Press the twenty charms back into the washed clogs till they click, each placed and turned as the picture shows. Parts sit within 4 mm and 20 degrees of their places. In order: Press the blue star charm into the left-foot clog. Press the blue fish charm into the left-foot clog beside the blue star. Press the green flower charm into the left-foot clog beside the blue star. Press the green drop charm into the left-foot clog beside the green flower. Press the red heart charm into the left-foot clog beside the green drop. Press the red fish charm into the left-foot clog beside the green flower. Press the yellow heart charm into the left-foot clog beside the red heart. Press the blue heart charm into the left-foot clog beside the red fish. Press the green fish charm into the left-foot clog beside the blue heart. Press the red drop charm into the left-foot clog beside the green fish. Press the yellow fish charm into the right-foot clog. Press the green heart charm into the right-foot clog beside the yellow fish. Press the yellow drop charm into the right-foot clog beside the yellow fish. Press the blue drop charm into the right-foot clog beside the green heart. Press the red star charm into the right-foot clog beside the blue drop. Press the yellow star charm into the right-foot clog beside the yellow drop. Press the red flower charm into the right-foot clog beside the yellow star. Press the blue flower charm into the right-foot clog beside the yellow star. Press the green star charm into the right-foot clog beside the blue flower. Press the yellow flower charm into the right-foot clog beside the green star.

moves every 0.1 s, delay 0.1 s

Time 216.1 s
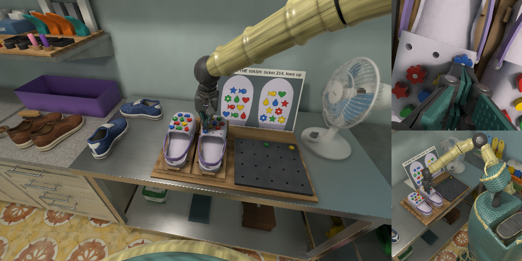C543 R511612384502599510402500518000e578489304

R500489499
hold
hold
hold
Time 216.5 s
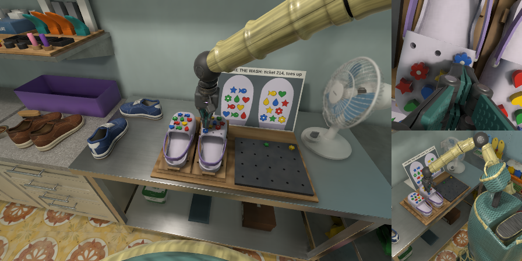C543 R511608384502599511402500518000e578488303

hold
R520496501494501501535e525511503
R542495503489502502500e544518503
R558498506491503502500e546515496
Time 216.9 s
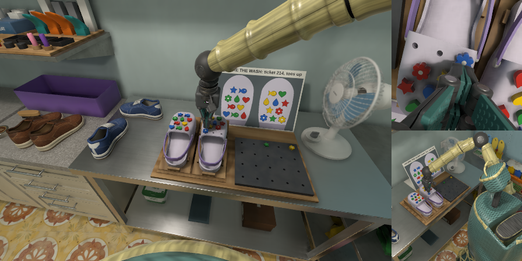C543 R517607385502600505402501519006e588492304

R562502505497503501500e541508490
R560504504500503500500e538506487
R560508504500503500500e535507488
R560515505500503500500e532511490
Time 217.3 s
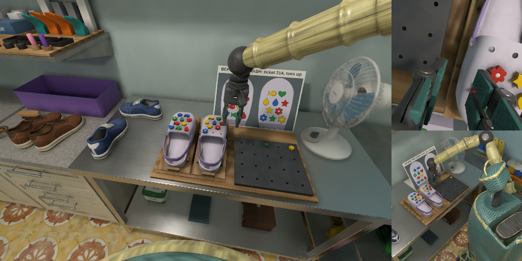C543 R543609387500600500403500523035e605495299

R560519506500503499500e531513492
R558524504500504499500e529516495
R553528504500504499500e526517497
R544533503500503500500
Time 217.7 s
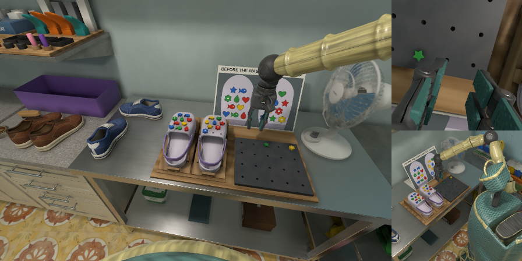C543 R569618388500600500404500529035e618503296

R535535503500502500500
R521531502500502499500
R509523501
R502513500e502507504
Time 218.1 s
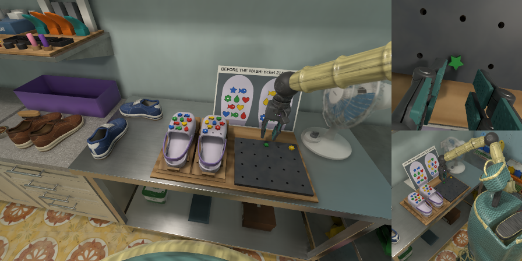C543 R581631389499600499405500531035e621508297

hold
R499499500
hold
hold
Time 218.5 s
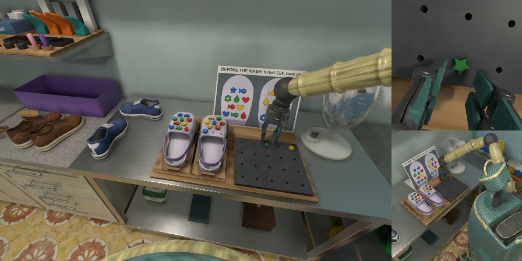C543 R582634389500600499405500532035e622510298

hold
R500509500
R499518499
R498518500500501500500
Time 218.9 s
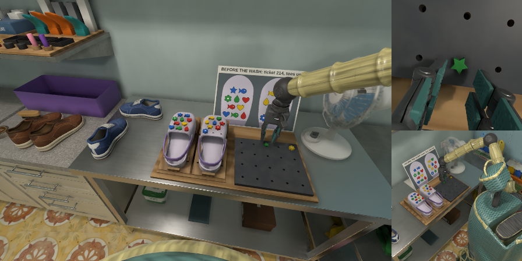C543 R582637389500600499405500532035e621512300

R499511500
hold
R500501499
R500500500
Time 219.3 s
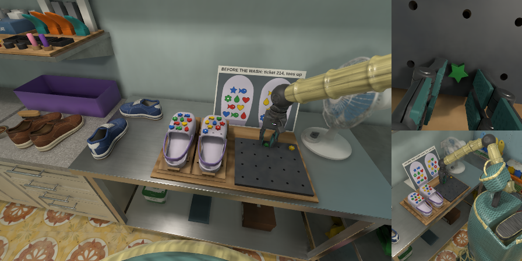C543 R582641389500600500405500532035e621513301

hold
hold
hold
R501499500
hold
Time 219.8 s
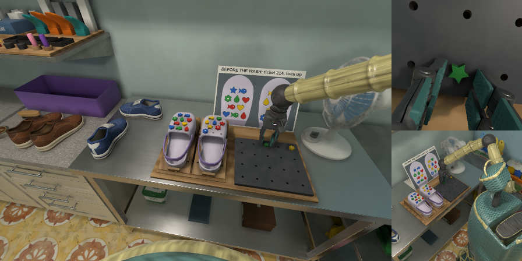C543 R582641389500600500405500532035e621513301

hold
R500500500
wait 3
R500500500501500500483
hold
hold
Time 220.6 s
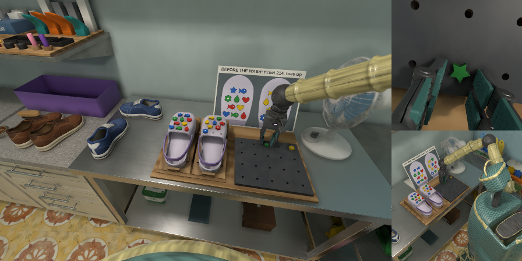C543 R582641389500600500405500532027e621513301

hold
R500497500500500500494
R500487500
R498475500e503491491
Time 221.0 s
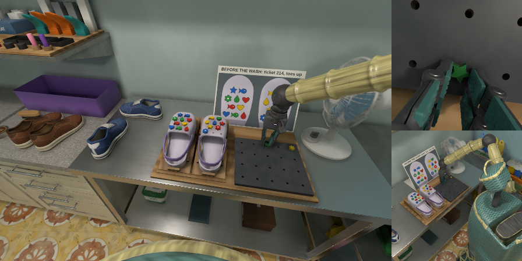C543 R582640389500600500405500532022e621511300

R489467499500501500500
R480465497499502500500
R468465496499503500500
R460466496500503500500e480479497
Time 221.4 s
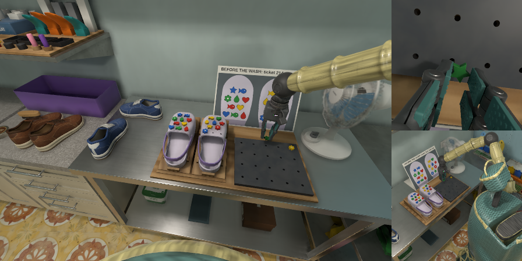C543 R578628389500600500406500534022e619506297

R456469495500504500500e478481498
R455473494500504500500e475482500
R452477495500504501500
R449480495499504501500
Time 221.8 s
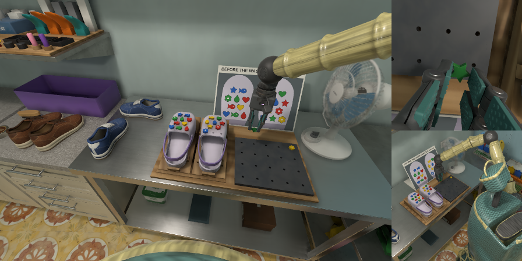C543 R559614387500600501408500539022e609496296

R447483494499503500500e468487506
R448486494500503500500e469489506
R452490494500503501500e471491506
R457494495500503501500e473493506
